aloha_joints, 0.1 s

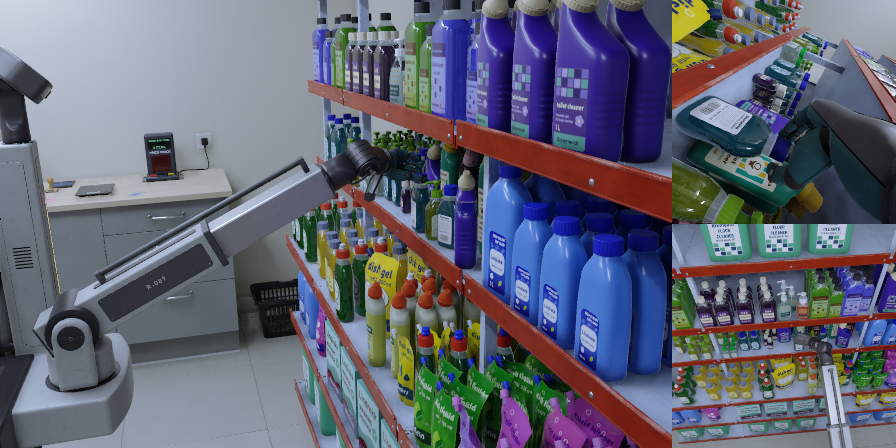R joints -1 115 266 46 -55 -120, 908 128 468, 94 1 -35, -1 100 1, 41, tips 15 18 122, 21 74 123, 4 75 123, -12 75 119, -28 75 108. Torso joints 513. Base. Camera 313 -1483 832, 22 94 -27, 97 -23 -4
[-0.021, 2.004, 0.266, 0.807, -0.961, -2.095, 0.44, 0.015, 0.018, 0.122, 0.021, 0.074, 0.123, 0.004, 0.075, 0.123, -0.012, 0.075, 0.119, -0.028, 0.075, 0.108, 0.513, 0.000, 0.000, 0.000]

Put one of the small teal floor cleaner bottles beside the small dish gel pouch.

[-0.021, 2.004, 0.266, 0.807, -0.961, -2.095, 0.38, 0.015, 0.020, 0.122, 0.021, 0.070, 0.123, 0.004, 0.070, 0.123, -0.013, 0.070, 0.119, -0.028, 0.070, 0.108, 0.513, 0.000, 0.000, 0.000]
